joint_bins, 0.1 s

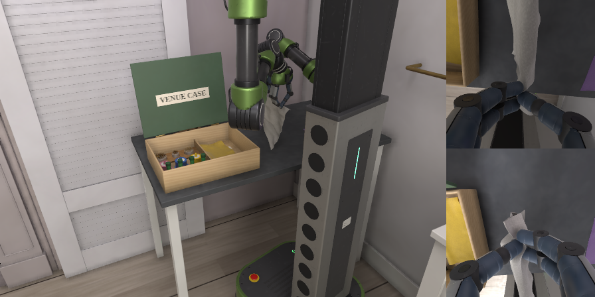R joints -6 -9 126 38 -100 121, 395 -119 235, 0 0 -100, -21 -98 0, 0, tips 0 -6 142, 12 4 145, -12 7 144. L joints -54 -11 128 29 -88 138, 238 -85 234, 0 -1 -100, -21 -98 1, 0, tips 0 5 142, 12 -5 144, -12 -7 145. Torso joints 768. Base. Camera -668 861 715, 72 -51 -46, -60 -80 -4

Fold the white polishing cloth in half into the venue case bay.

127 129 128 128 128 129 0 128 128 128 128 128 128 128 128 128 128 128 129 128 127 128 0 128 128 128 128 128 128 128 128 128 128 128 128 128
